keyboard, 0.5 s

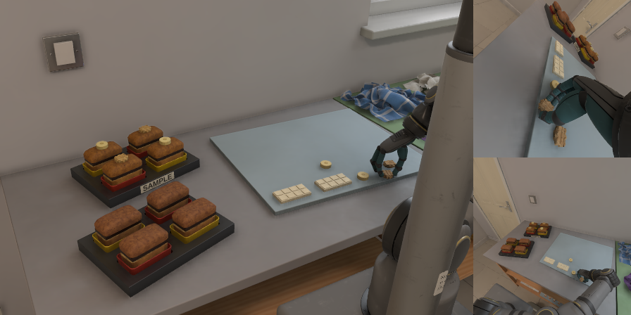R 385 667 1066, 0 100 0, -100 0 -6, 21, tips 13 21 105, 18 55 105, 3 55 106. Base. Camera 693, 0 51 86, 100 -1 0

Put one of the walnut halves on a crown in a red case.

> a13 r54 s7 e2 x15 middle 0 0 -1
